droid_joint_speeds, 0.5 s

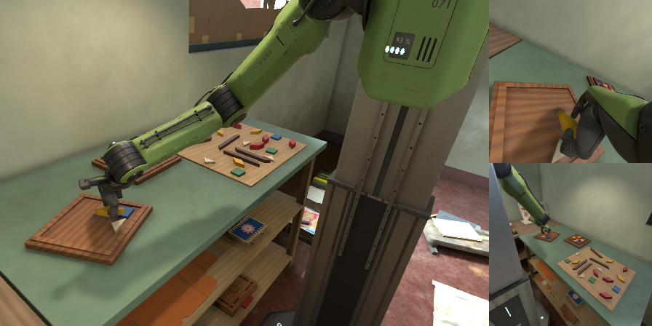R joints 0 38 75 -86 107, 350 -549 53, 3 -4 -100, -35 -94 3, 13, tips 17 27 107, 17 65 108, 6 44 64, -10 42 58. Torso joints 870. Base. Camera 724 74 572, -75 -46 -47, -56 82 9

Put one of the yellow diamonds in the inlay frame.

[0.04, -0.04, -0.16, 0.13, -0.01, 1.00, 0.000, 0.000, 0.000, 0.000, 0.000, 0.000, 0.000, 0.000, 0.000, 0.000, 0.000, 0.000, 0.000, 0.000, 0.000, 0.000]
